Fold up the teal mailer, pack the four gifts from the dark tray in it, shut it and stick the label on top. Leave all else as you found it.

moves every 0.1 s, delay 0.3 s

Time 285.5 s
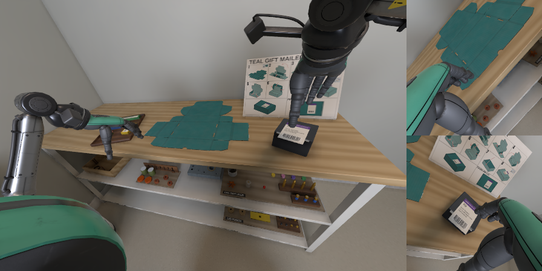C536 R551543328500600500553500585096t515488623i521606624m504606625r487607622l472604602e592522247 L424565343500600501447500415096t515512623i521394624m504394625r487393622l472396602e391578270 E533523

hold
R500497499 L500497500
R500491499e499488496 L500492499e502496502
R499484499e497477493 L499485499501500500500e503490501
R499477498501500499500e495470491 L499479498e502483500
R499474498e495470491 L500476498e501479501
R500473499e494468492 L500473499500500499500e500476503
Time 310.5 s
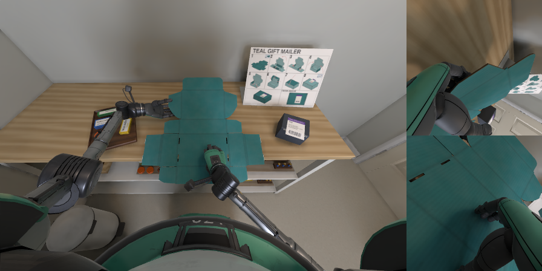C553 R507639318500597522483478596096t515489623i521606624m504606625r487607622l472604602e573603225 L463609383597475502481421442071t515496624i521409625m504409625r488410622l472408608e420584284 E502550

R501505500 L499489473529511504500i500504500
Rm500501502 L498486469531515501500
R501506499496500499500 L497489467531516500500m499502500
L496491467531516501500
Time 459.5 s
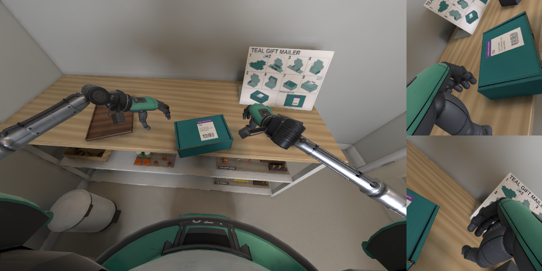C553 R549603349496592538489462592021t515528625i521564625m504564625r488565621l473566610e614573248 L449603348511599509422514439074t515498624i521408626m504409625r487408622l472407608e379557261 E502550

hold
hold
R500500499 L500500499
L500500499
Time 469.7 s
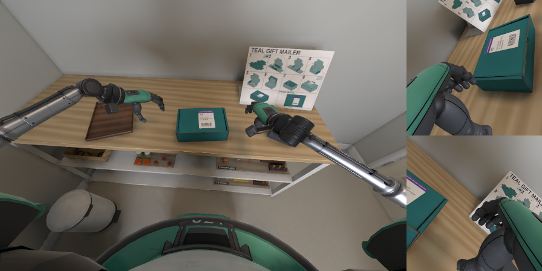C554 R550603348495593538489462592070t515504624i521589625m504590625r488590622l473592608e615572247 L445603358514599510423517439074t515498624i521408625m504409625r487408622l472407608e381556266 E502550

hold
hold
hold
hold
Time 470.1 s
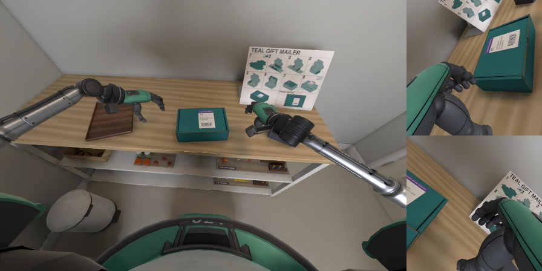C554 R550603348495593538489462592070t515504624i521589625m504590625r488590622l473592608e615572247 L445603358514599510423517439074t515498624i521408625m504409625r487408622l472407608e381556266 E502550

hold
hold
hold
hold
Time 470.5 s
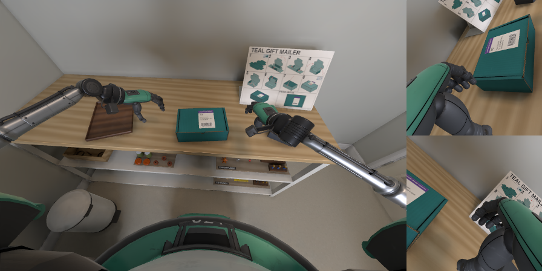C554 R550603348495593538489462592070t515504624i521589625m504590625r488590622l473592608e615572247 L445603358514599510423517439074t515498624i521408625m504409625r487408622l472407608e381556266 E502550

done
